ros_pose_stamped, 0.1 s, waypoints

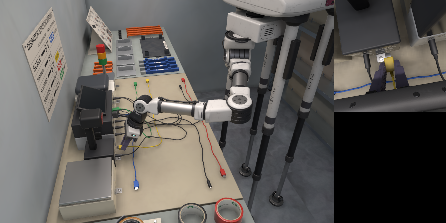R 834 7 869, 42 -15 -89, -33 -94 0, 18. Base. Camera 1072 865 1649, -38 -72 -57, -88 48 -2
pose: {position: {x: 0.8339, y: 0.0072, z: 0.8692}, orientation: {x: 0.959, y: -0.165, z: 0.226, w: 0.041}}
gripper: {position: 0.0176}
base: {forward: 0.0000, left: 0.0000, turn_left: 0.000}

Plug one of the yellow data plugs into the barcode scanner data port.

pose: {position: {x: 0.8487, y: 0.0011, z: 0.8692}, orientation: {x: 0.959, y: -0.164, z: 0.227, w: 0.038}}
gripper: {position: 0.0000}
base: {forward: -0.0004, left: 0.0001, turn_left: 0.000}
